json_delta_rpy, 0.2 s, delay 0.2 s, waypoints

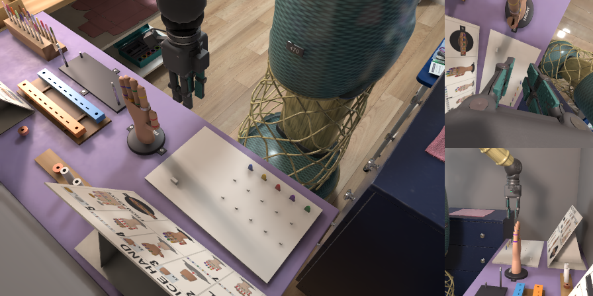R 599 -30 1077, 0 -1 -100, -100 -9 0, 28. Camera 952 375 1628, -44 -37 -82, -67 74 2

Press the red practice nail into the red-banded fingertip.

{"arm": {"position": {"x": -14.3, "y": 48.8, "z": -23.2}, "rotation": {"roll": 0.7, "pitch": -0.1, "yaw": 2.5}}}
